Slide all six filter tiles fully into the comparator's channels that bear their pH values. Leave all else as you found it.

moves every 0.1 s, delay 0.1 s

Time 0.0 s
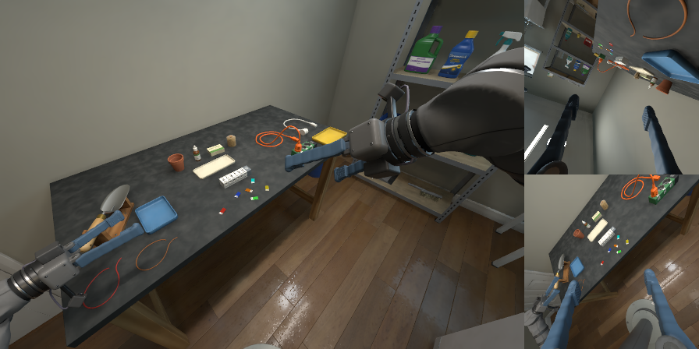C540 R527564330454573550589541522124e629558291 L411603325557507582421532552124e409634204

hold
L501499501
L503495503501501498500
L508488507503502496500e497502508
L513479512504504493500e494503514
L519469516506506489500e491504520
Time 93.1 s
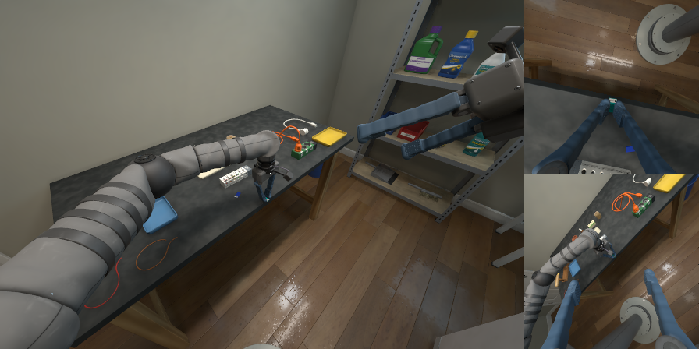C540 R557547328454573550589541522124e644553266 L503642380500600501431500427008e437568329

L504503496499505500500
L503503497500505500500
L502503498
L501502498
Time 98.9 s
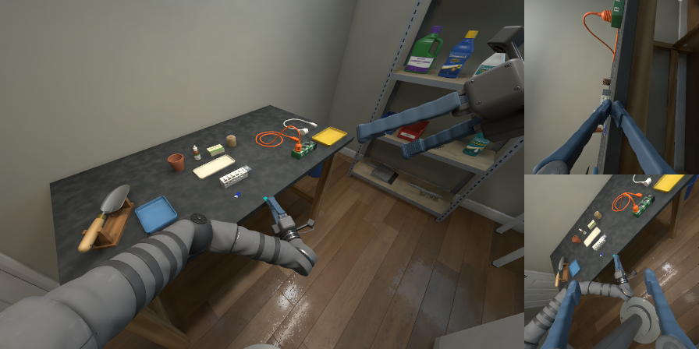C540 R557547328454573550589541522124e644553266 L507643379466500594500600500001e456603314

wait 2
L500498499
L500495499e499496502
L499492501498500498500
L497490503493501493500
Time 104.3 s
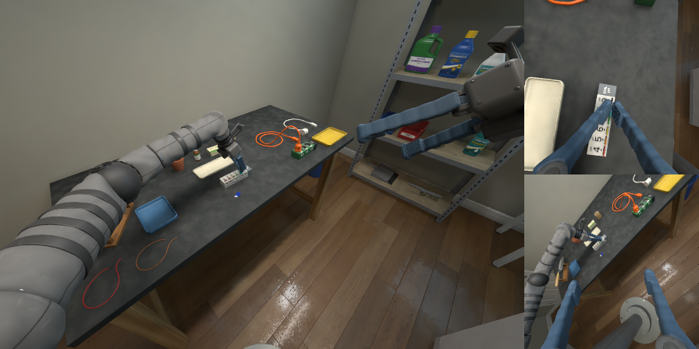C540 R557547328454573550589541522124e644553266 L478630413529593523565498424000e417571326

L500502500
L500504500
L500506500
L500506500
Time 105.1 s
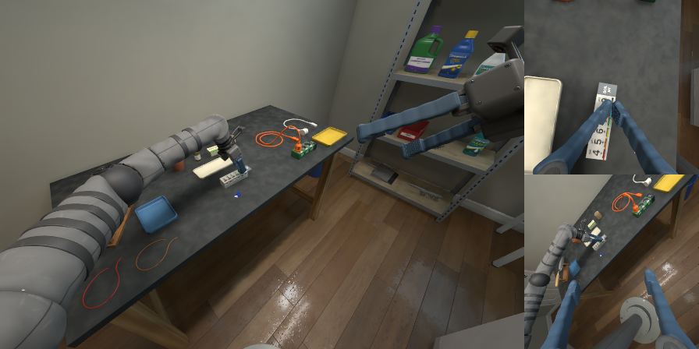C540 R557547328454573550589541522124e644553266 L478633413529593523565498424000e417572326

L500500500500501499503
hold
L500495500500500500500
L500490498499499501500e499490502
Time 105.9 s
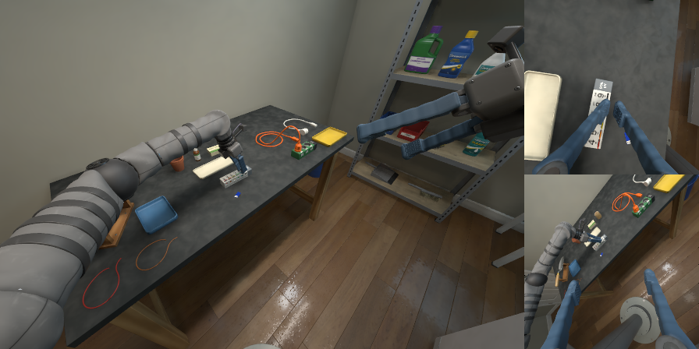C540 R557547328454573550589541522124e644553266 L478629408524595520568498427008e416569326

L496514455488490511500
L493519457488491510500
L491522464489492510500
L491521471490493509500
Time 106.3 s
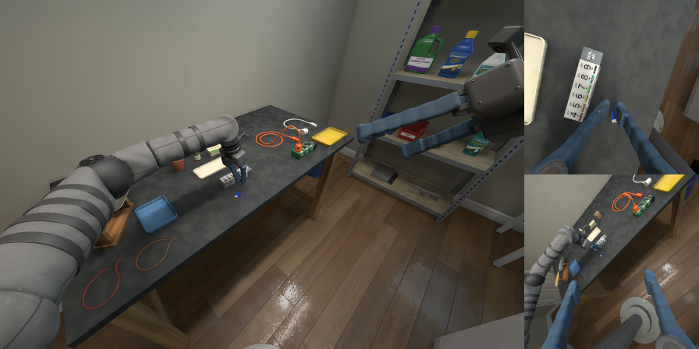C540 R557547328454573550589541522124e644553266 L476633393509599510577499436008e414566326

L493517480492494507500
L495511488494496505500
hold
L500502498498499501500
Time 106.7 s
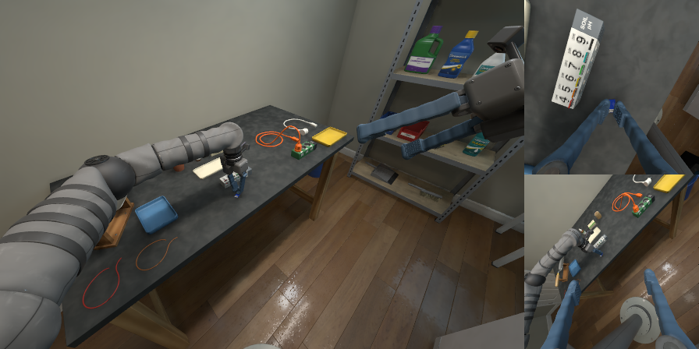C540 R557547328454573550589541522124e644553266 L474639386501600501581500441008e415567326

hold
hold
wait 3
L500503500500499500500
L499505500
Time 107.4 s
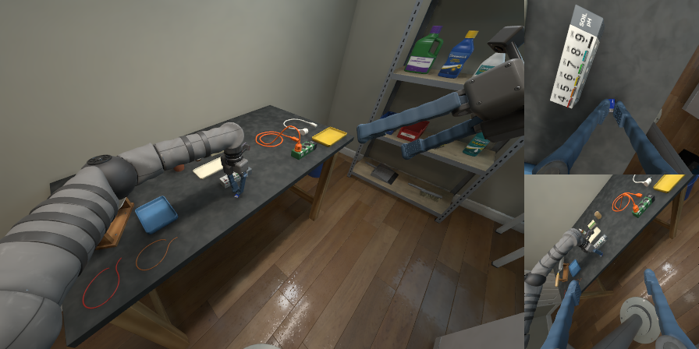C540 R557547328454573550589541522124e644553266 L474639386500600500581500442008e416567326

L499507500500498500500
L500507500500498500500
L500508500
L500508500
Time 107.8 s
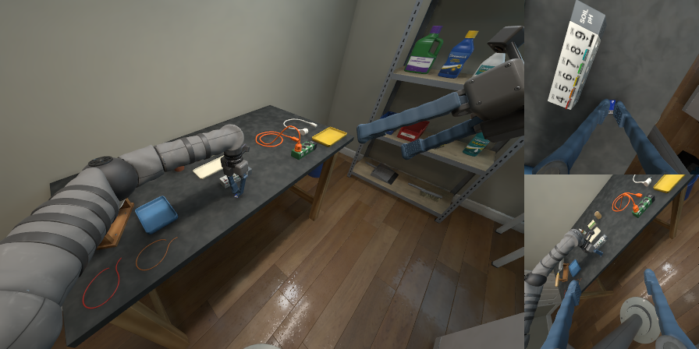C540 R557547328454573550589541522124e644553266 L474641386500600500583500444008e416568326

L500507501
L500507500500496500500
L500508500500478500500
L500508499500459500500
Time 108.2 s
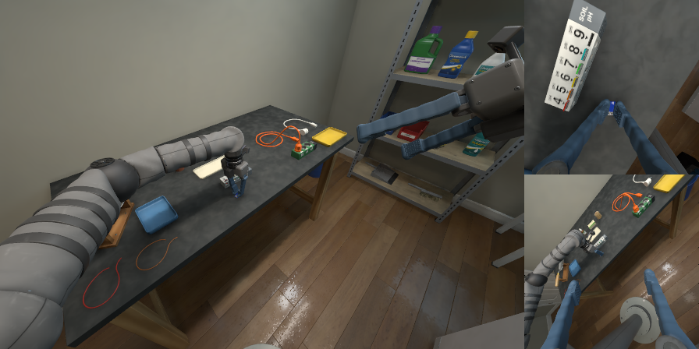C540 R557547328454573550589541522124e644553267 L474642386500600500583500445008e416569326

L503507497500456501500
L507507493499464500500
L513507488499472500500
L518507484499475500500
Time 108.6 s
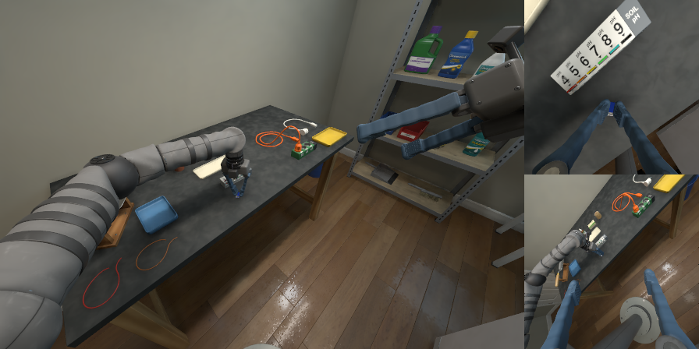C540 R557547328454573550589541522124e644553267 L475642386500600501599500488008e417566327

L521507481499476500500
L523507480499477499500
L523508481499477499500
L523508481499476499500
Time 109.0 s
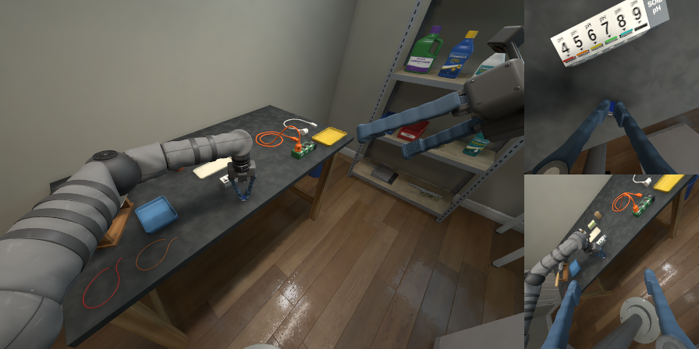C540 R557547328454573550589541522124e644553267 L481642381499600501598501518008e419564328

L523508481500476499500e509494503
L522507481500476499500
L519507483500476500500
L515507487499478500500
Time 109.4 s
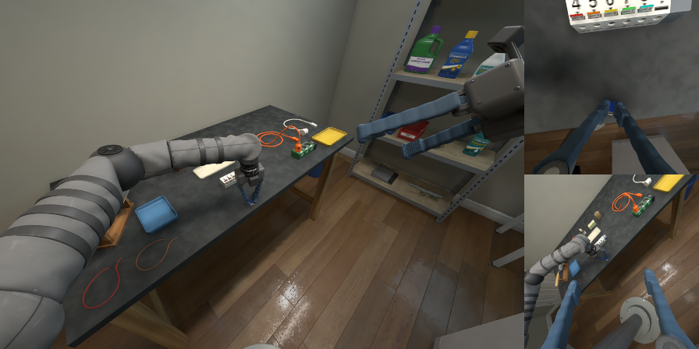C540 R557547328454573550589541522124e644553267 L489642375500600501589500546008e422561329

L510505491499484499500
L506504494
L504503496
hold
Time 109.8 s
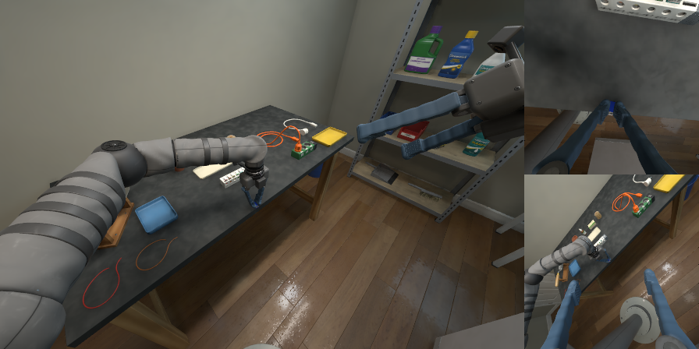C540 R557547328454573550589541522124e644553266 L493642372500600500577500563008e424559329

hold
hold
L502503498500496500500
L503503496500492500500
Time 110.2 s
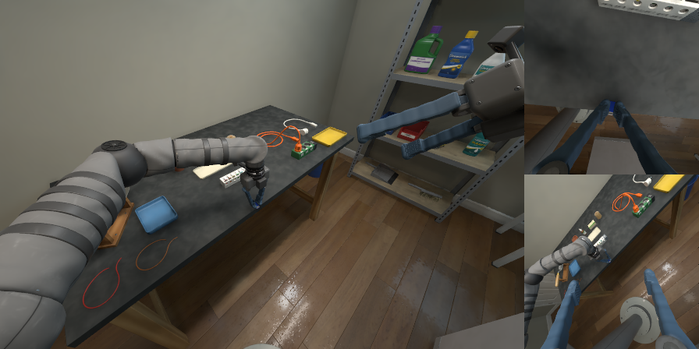C540 R557547328454573550589541522124e644553266 L493642371500600500577500564008e424559329

L504503496500489500500
L503503496500488500500
hold
L502502498500496500500
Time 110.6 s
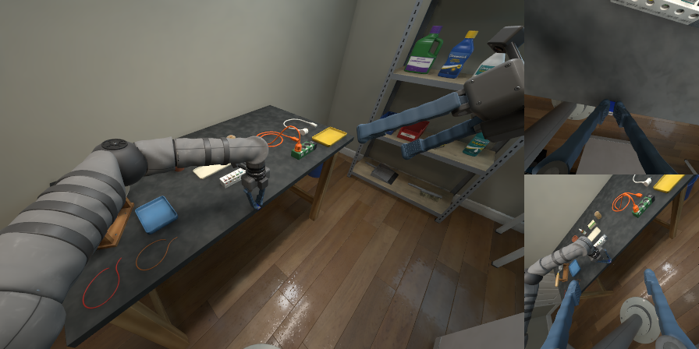C540 R557547328454573550589541522124e644553266 L494642370500600500569500572008e424558329

L501498499
L501494499500499500505
L500491500
L500489500500504500500
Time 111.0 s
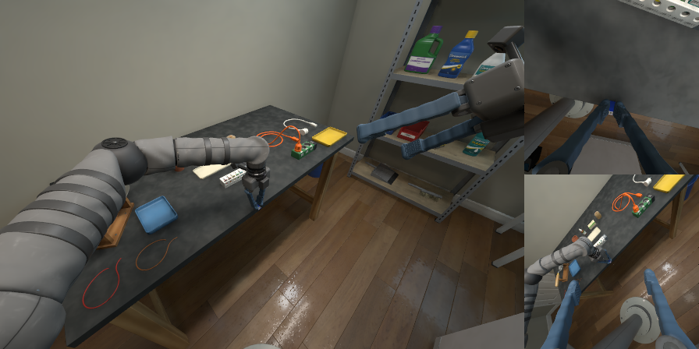C540 R557547328454573550589541522124e644553266 L494642370500600500567500575008e424558329

L500492500500523500500
L500496500500544500500
L500500500500559500500
L500500500500561501500
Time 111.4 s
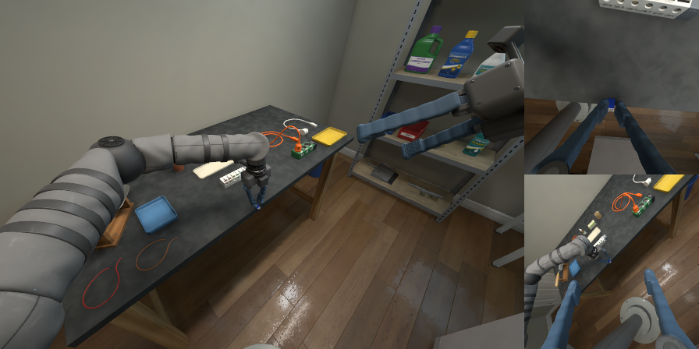C540 R557547328454573550589541522124e644553266 L494639370500600500583500556013e423558329

L500498500504547504500
L501496500508530508500
L502494500512518510500
L503492499513514511500
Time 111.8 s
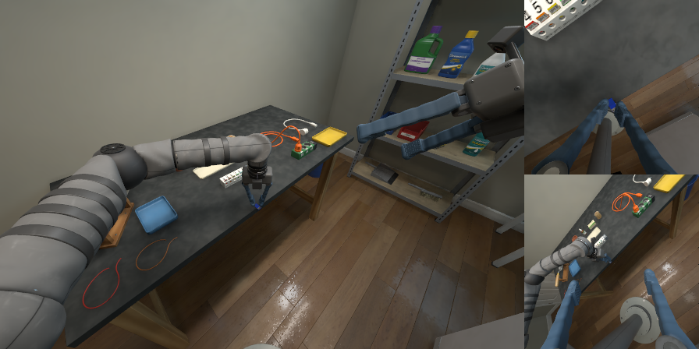C540 R557547328454573550589541522124e644553266 L494638370496600505600504498013e423561329

L503492498514513512500
L504491498514513512500
L506493497514513512500
L507494497513513512500
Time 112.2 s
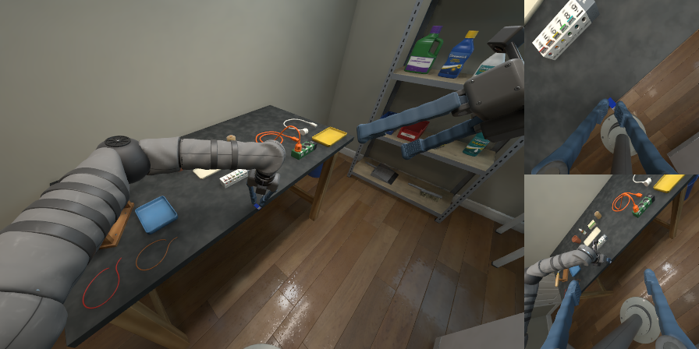C540 R557547328454573550589541522124e644553266 L496635369485596524597519483013e427557330

L507496497513513512500
L508498496513513513500
L508499496514513513500
L509500496513513513500
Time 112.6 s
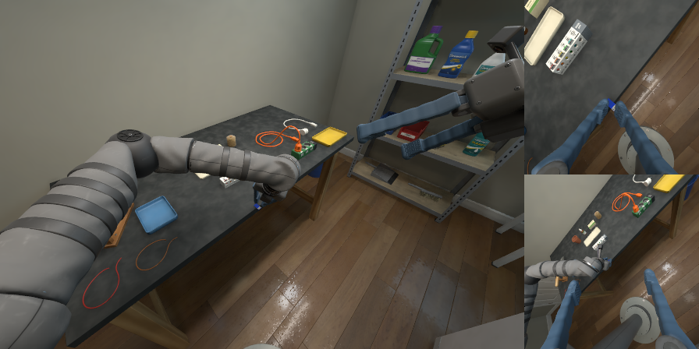C540 R557547328454573550589541522124e644553266 L498634368476587542589537472013e434554330

L509502496513513513500
L508504496513513514500
L508505497513513514500
L507505498512512514500
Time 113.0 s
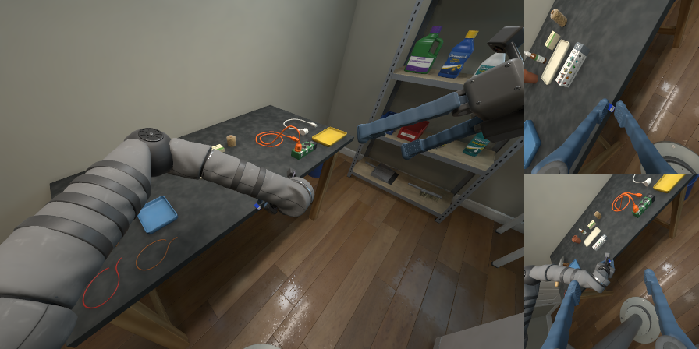C540 R557547328454573550589541522124e644553266 L501634367471574560576556467013e443553330

L506506499512512514500
L504508500512512514500
L503509501512512515500
L502509502512512515500
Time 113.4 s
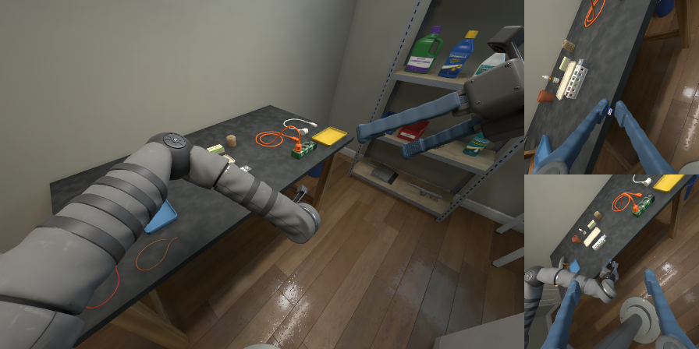C540 R557547328454573550589541522124e644553266 L504637366470559575559573466013e453555329

L501508502512512515500
L500508502512511516500e510524496
L499508501512510516500e506531496
L498508501512508517500e507532495
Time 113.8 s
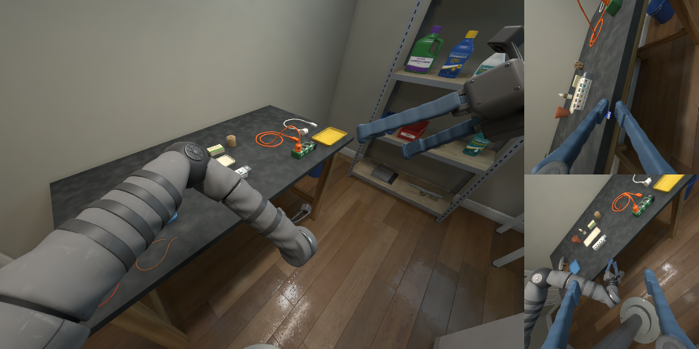C540 R557547328454573550589541522124e644553266 L504640367473541587539588471013e459560328

L497506500513505517500e506536493
L496504499514502517500e508538491
L495502497515499517500
L496501497514497516500
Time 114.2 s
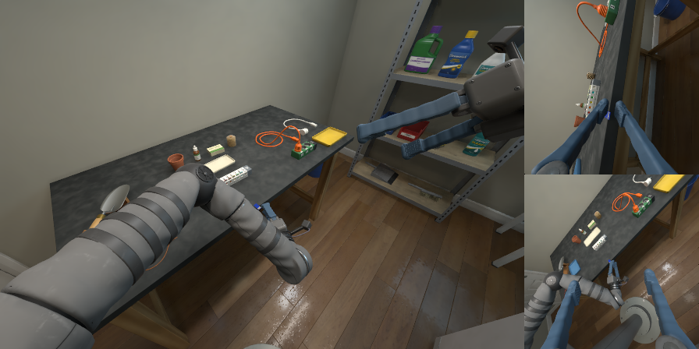C540 R557547328454573550589541522124e644553266 L503642367472521594517597484013e461573326

L497501497511497512500
L498500498508497508500
L498499499
hold
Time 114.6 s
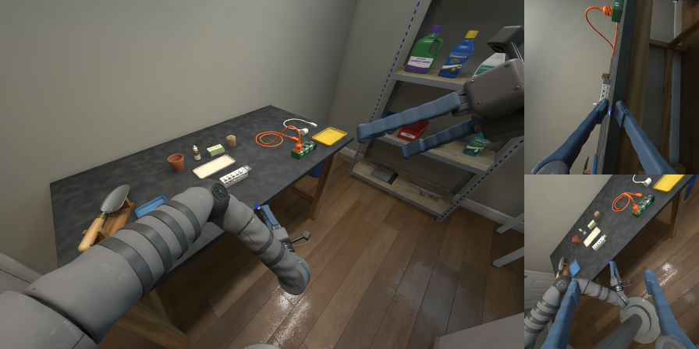C540 R557547328454573550589541522124e644553266 L501643366467502594501600499013e469580322

hold
hold
hold
hold
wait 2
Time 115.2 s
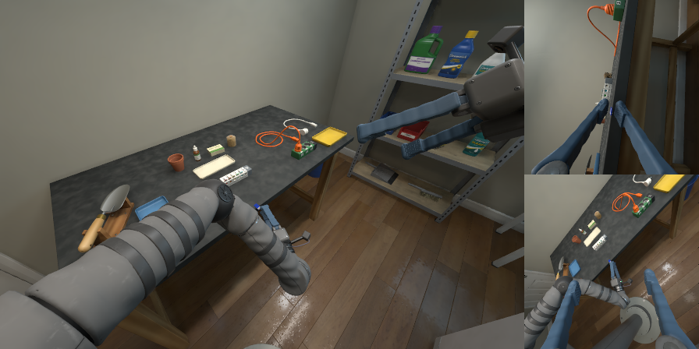C540 R557547328454573550589541522124e644553266 L501642366466500594500600500013e471579321

L497501503
L494501505
L492501507
L494500507
L495500506
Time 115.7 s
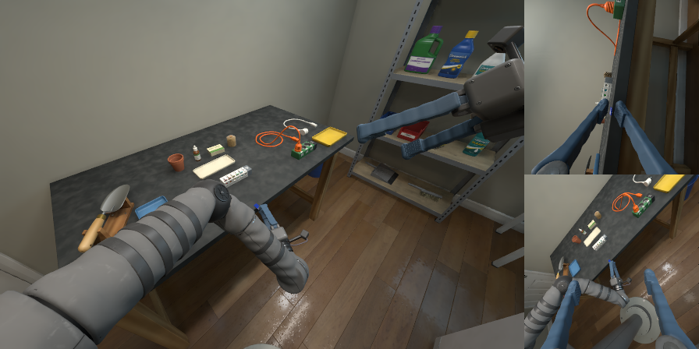C540 R557547328454573550589541522124e644553266 L499642368466500594500600500013e468580322

L496500504
hold
hold
hold
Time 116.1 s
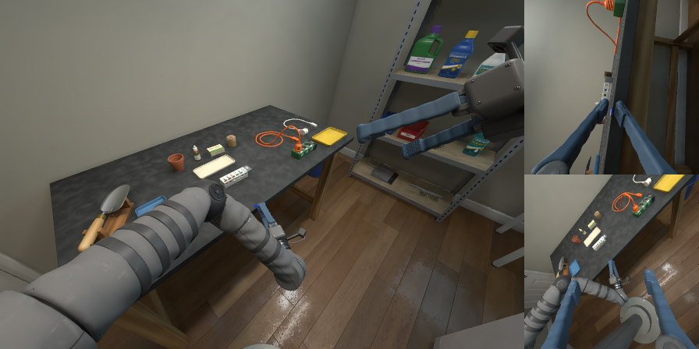C540 R557547328454573550589541522124e644553266 L498642369466500594500600500013e466581322

L500500500500500500487
hold
hold
hold
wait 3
